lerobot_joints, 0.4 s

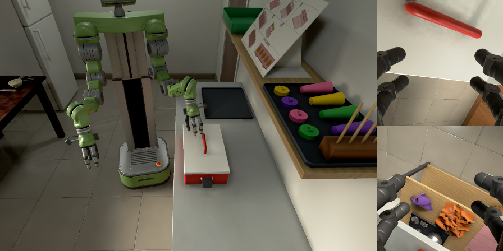R joints 2 11 56 50 145 117 -50, 666 -196 951, 37 7 -93, -91 -17 -38, 76, tips 18 -46 147, 18 46 146, -18 46 146, -18 -46 146. L joints 17 -8 70 64 51 -132 -137, 567 335 980, 37 7 -93, 91 17 37, 76, tips 19 46 147, 18 -46 146, -18 -46 146, -18 46 147. Torso joints 687. Base. Camera 1472 103 1796, -75 16 -64, 20 98 1
{"right_j1.pos": 1.8, "right_j2.pos": 11.5, "right_j3.pos": 56.1, "right_j4.pos": 49.6, "right_j5.pos": 145.0, "right_j6.pos": 117.4, "right_j7.pos": -50.2, "right_grip.pos": 60, "right_thumb_x.pos": 18.4, "right_thumb_y.pos": -45.9, "right_thumb_z.pos": 146.8, "right_index_x.pos": 18.4, "right_index_y.pos": 45.9, "right_index_z.pos": 146.5, "right_middle_x.pos": -18.4, "right_middle_y.pos": 45.9, "right_middle_z.pos": 146.5, "right_ring_x.pos": -18.4, "right_ring_y.pos": -45.9, "right_ring_z.pos": 146.5, "left_j1.pos": 16.8, "left_j2.pos": -7.7, "left_j3.pos": 70.3, "left_j4.pos": 63.9, "left_j5.pos": 50.5, "left_j6.pos": -132.0, "left_j7.pos": -136.9, "left_grip.pos": 60, "left_thumb_x.pos": 18.5, "left_thumb_y.pos": 45.6, "left_thumb_z.pos": 146.7, "left_index_x.pos": 18.4, "left_index_y.pos": -46.0, "left_index_z.pos": 146.3, "left_middle_x.pos": -18.4, "left_middle_y.pos": -46.2, "left_middle_z.pos": 146.3, "left_ring_x.pos": -18.4, "left_ring_y.pos": 45.8, "left_ring_z.pos": 146.6, "t1.pos": 687.5, "forward.pos": 0.0, "left.pos": 0.0, "turn_left.pos": 0.0}

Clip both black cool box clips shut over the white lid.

{"right_j1.pos": 1.8, "right_j2.pos": 11.6, "right_j3.pos": 56.0, "right_j4.pos": 49.6, "right_j5.pos": 145.1, "right_j6.pos": 117.3, "right_j7.pos": -50.2, "right_grip.pos": 61, "right_thumb_x.pos": 18.4, "right_thumb_y.pos": -46.3, "right_thumb_z.pos": 146.0, "right_index_x.pos": 18.4, "right_index_y.pos": 46.9, "right_index_z.pos": 146.8, "right_middle_x.pos": -18.4, "right_middle_y.pos": 46.9, "right_middle_z.pos": 146.8, "right_ring_x.pos": -18.4, "right_ring_y.pos": -46.9, "right_ring_z.pos": 146.8, "left_j1.pos": 16.7, "left_j2.pos": -7.7, "left_j3.pos": 70.4, "left_j4.pos": 63.8, "left_j5.pos": 50.6, "left_j6.pos": -132.2, "left_j7.pos": -136.9, "left_grip.pos": 60, "left_thumb_x.pos": 18.5, "left_thumb_y.pos": 45.8, "left_thumb_z.pos": 146.7, "left_index_x.pos": 18.4, "left_index_y.pos": -45.4, "left_index_z.pos": 146.9, "left_middle_x.pos": -18.4, "left_middle_y.pos": -46.4, "left_middle_z.pos": 146.3, "left_ring_x.pos": -18.4, "left_ring_y.pos": 45.1, "left_ring_z.pos": 147.2, "t1.pos": 687.5, "forward.pos": 1.1, "left.pos": -1.6, "turn_left.pos": 0.2}
